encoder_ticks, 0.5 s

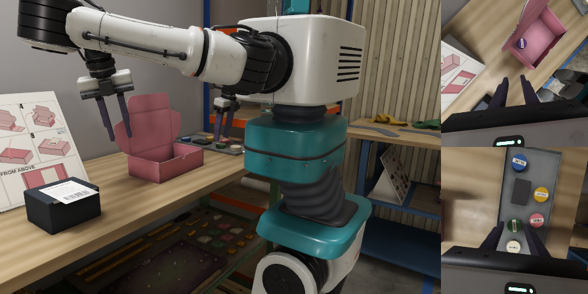R joints 102 58 -115 102 85 -66 44, 508 -319 54, 20 0 -98, 1 -100 0, 59. L joints 108 53 -104 102 109 -78 9, 464 209 162, 2 -24 -97, -60 -78 18, 34. Torso joints 393. Base. Camera -267 742 361, 57 -78 -26, -80 -59 1
3210,2712,739,3204,3015,1297,2547,59,3277,2653,870,3207,3294,1159,2154,34,393,0,0,2048

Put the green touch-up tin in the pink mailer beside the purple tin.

3162,2701,731,3189,2983,1341,2558,39,3277,2653,870,3207,3294,1159,2154,34,393,0,0,2048
